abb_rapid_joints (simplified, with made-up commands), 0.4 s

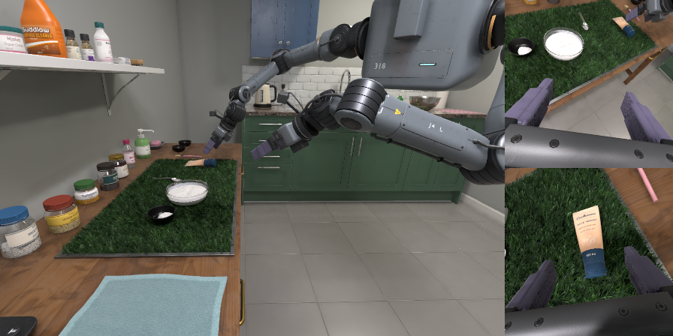R joints 3 83 -34 98 -35 -39 -45, 427 -622 867, 40 -43 -81, -75 -66 -2, 93. L joints 33 10 -40 96 -63 -30 -131, 479 -129 989, 20 -78 -59, -96 -29 5, 94. Torso joints 625. Base. Camera 888 395 1176, -53 -78 -35, -83 56 2
T_ROB_R: MoveAbsJ [3.3,82.9,-34.3,98.3,-34.6,-38.8,-44.9], v10, fine, tool0;
T_ROB_R: g_MoveTo 93.5;
T_ROB_L: MoveAbsJ [33.0,10.3,-39.5,96.4,-63.3,-30.2,-130.6], v10, fine, tool0;
T_ROB_L: g_MoveTo 94.0;
Set_torso [624.5];
Set_base [0.0,0.0,0.0];

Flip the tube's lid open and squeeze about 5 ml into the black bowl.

T_ROB_R: MoveAbsJ [3.7,81.5,-34.3,97.7,-34.7,-41.6,-45.0], v20, fine, tool0;
Set_base [-0.1,-0.1,0.0];
